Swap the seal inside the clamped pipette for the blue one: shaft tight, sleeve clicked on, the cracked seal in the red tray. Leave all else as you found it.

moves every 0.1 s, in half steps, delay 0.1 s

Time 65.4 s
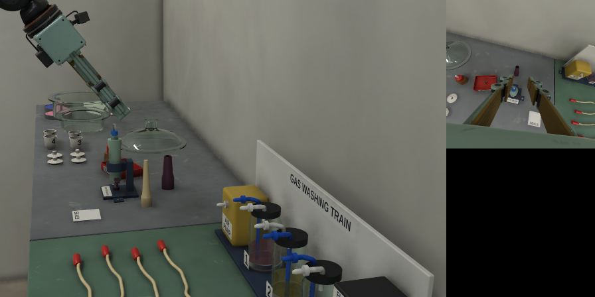C516 R439572596556581520538497408046e383393546

R533506473487490529500
R527516479488492525500
R523518484491492522500
R515518487492494517500
R514516488493494513500
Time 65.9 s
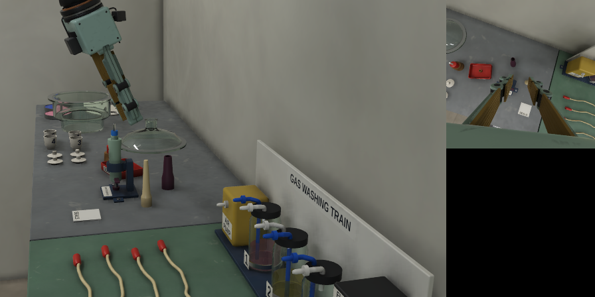C516 R447575589533593514547497412046e401388534

R511516491493494513500
R511516491493496513500
R511518491495496512500
R510518493495494512500
R511516491495494512500
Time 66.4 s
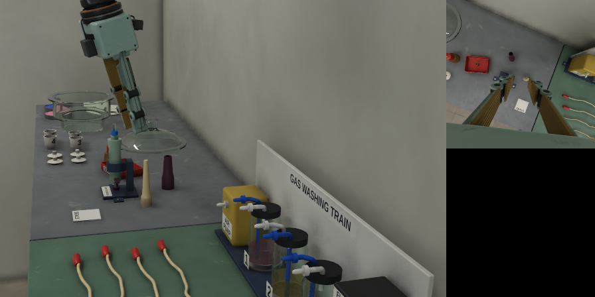C516 R450579587522597510552497414046e409390534

R511518491493496513500
R511522488493496513500
R514526488492494514500
R516530485492492517500
R519534485491492519500
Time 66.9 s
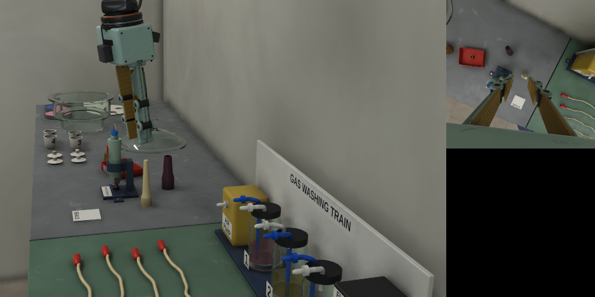C516 R454584585510599505556498417046e416394535

R519534485494494516500
R517526488496496510500
R508514491499498504500
R503504497
hold
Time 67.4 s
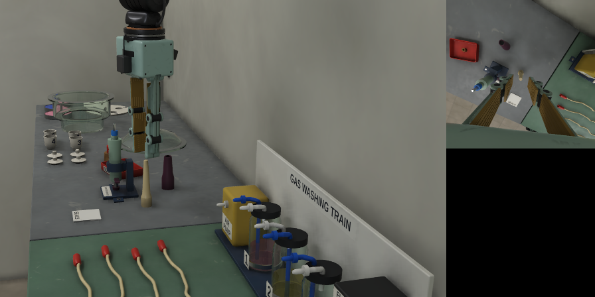C516 R457591581500600500559500419046e427401537

hold
R500512500
R500530500
R500556500
R500578500
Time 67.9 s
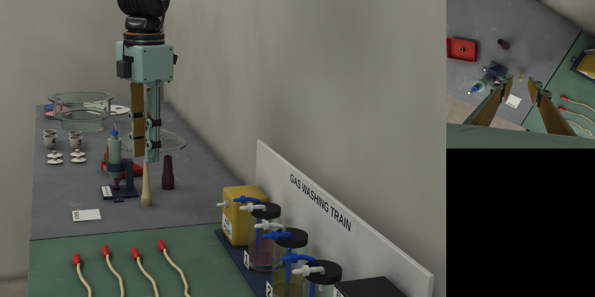C516 R457595581500600500559500419046e428403538

R500590500500500500500
R501590501
R500574500
R500554500
R499534499
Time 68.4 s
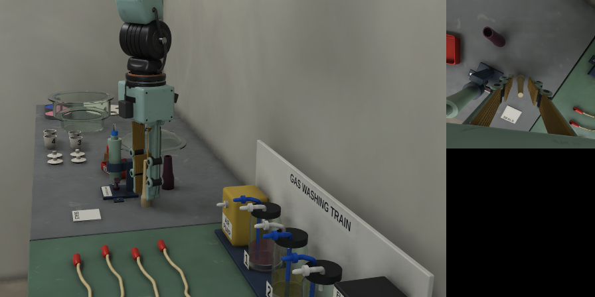C516 R457618581499600499559500419046e436420550

R500522500
R500510500
R500502500
hold
hold
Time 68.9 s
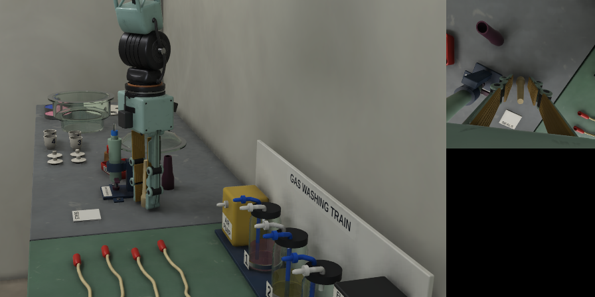C516 R457622581500600500559500419046e438424552

R500500500500500500460
R500500500500500500460
R500500500500500500460
R500500500500500500460
hold
hold
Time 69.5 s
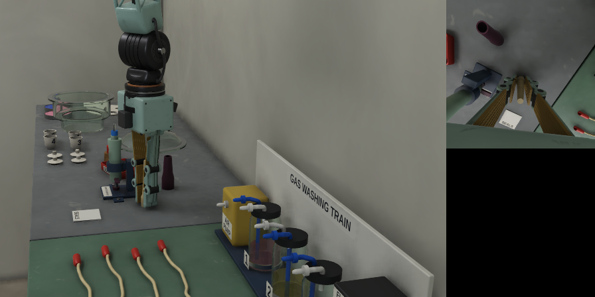C516 R457622581500600500559500419024e438424552

hold
hold
R500486500
R500468500500498500500
R499440501500494500500
R497418503499490501500
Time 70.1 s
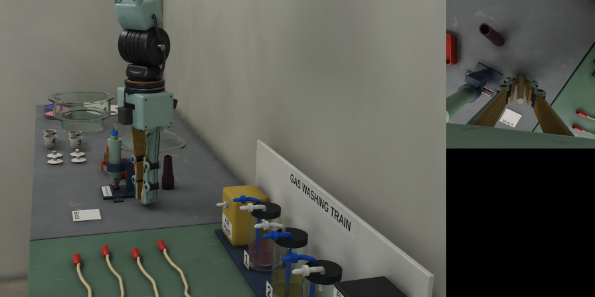C516 R457618581500600501559500420024e436421550

R493400505499486501500
R489394509499484501500
R482396516497482500500
R473398524497480500500
R460412537499480501500
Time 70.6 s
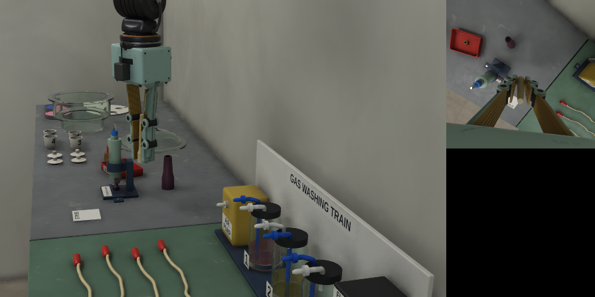C516 R455592584501600501570500428024e425402539

R447426549499480501500
R437454559499484501500
R434476559499488501500
R451494547500490503500
R466500528
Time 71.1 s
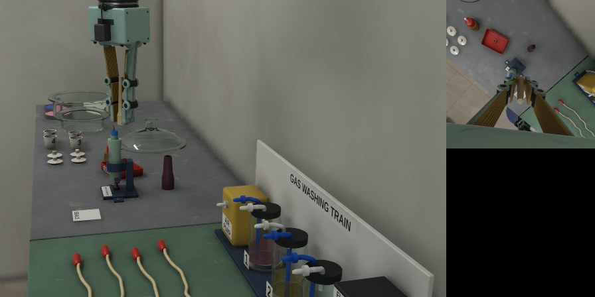C516 R441575596501600499580499440024e410393537

R485502513
hold
hold
hold
R499500501
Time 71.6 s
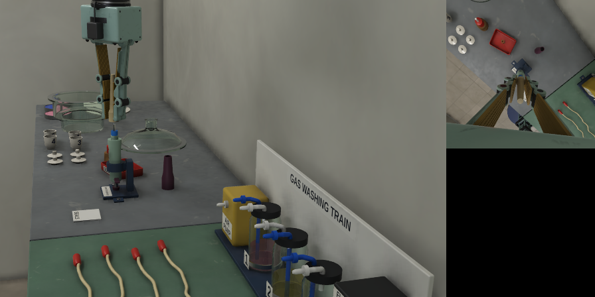C516 R436575600500600500582500442024e408394539

hold
R499500501
R499500501
hold
hold
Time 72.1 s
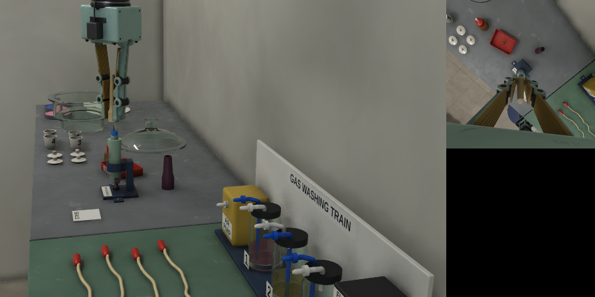C516 R436575600500600500581500442024e408394539

hold
R500506500
R501514499
R503520500
R500522500
R500522500
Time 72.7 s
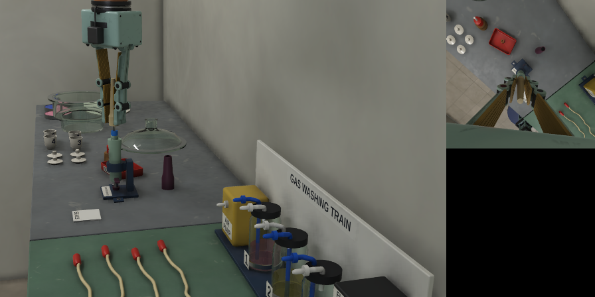C516 R436578600500600500581500442024e408395540

R500520500
R500518500
R500518500
R500516500
R500514500
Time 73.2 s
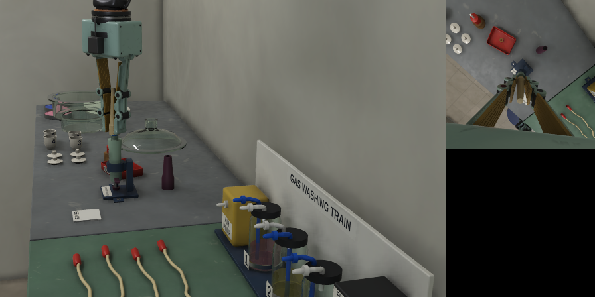C516 R436584600500600500581500442024e410399544

R500512500
R500510500
hold
hold
R499504501501518499500
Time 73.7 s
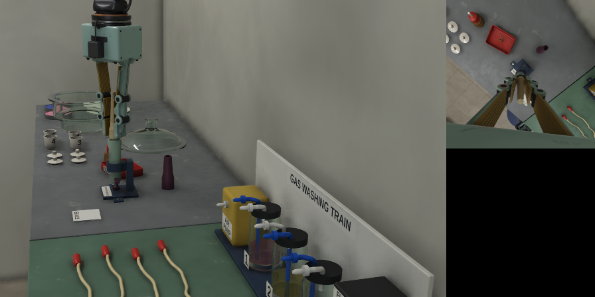C516 R436586600500600500581500442024e411400545

R499504501501538499500
R499504501500558500500
R499504501499572501500
R499504501500578500500
R499504501500580500500
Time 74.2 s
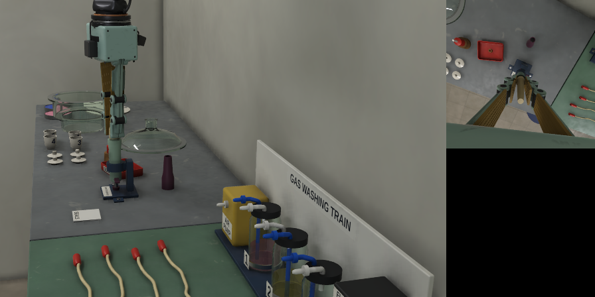C516 R436586600500600500546500411024e410400545

R499504501500580500500
R499504501501580501500
R499504501501580501500
R499504501500580500500
R499504501500580500500
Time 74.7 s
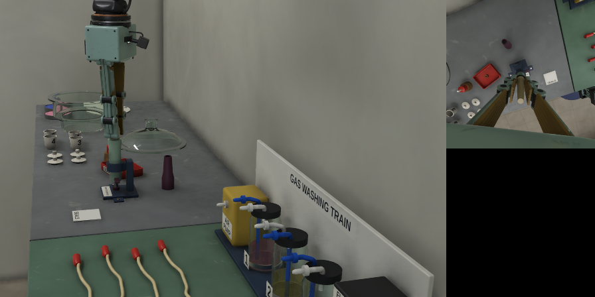C516 R436586600500600500473500404024e410400545

R499504501501580501500
R499504501501580501500
R499504501500580500500
R499504501500580500500
R499504501501580501500
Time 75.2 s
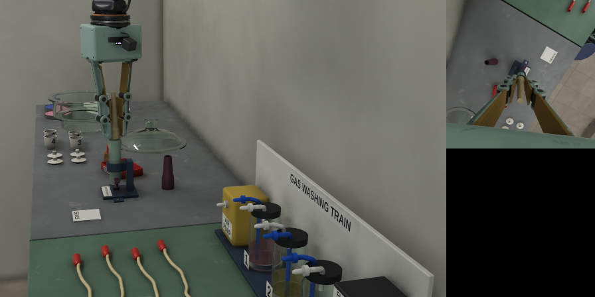C516 R436586600501600499414500448024e410400545

R499504501501580501500
R499504501500580500500
R499504501501580501500
R499504501501580501500
R499504501500580500500
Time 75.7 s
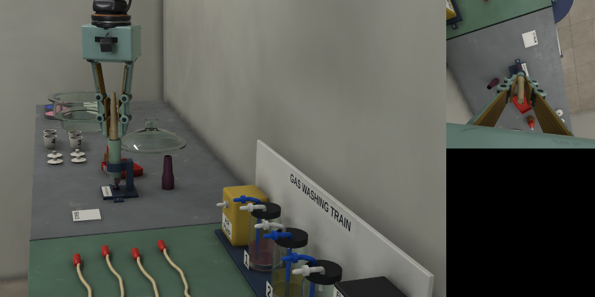C516 R436586600500600500402500521024e410400545

R499504501500580500500
R499504501501580501500
R499504501500580500500
R499504501500580500500
R499504501501580501500
